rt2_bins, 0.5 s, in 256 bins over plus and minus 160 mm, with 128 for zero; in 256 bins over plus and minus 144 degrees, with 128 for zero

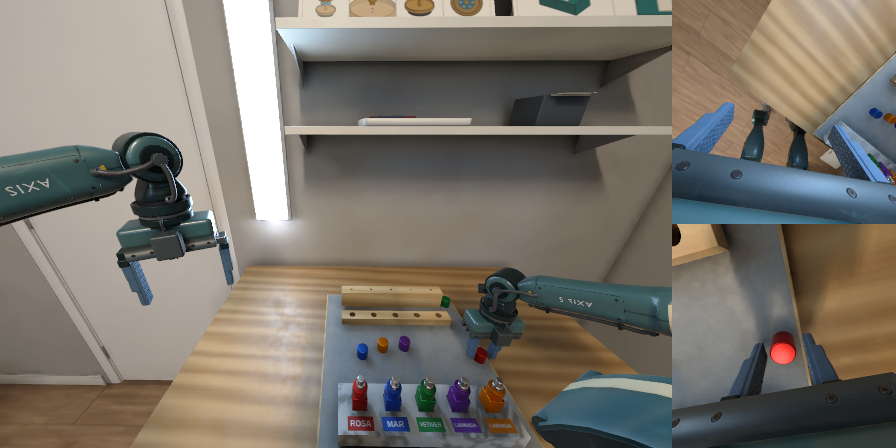R 316 -526 33, 0 0 -100, -42 -91 0, 42. L 492 62 305, 0 0 -100, 0 -100 0, 110. Base. Camera 114 -38 550, 84 -37 -40, -41 -91 0

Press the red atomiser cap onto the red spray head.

0 128 128 128 128 128 128 255 128 128 128 128 128 128 0 128 128 128
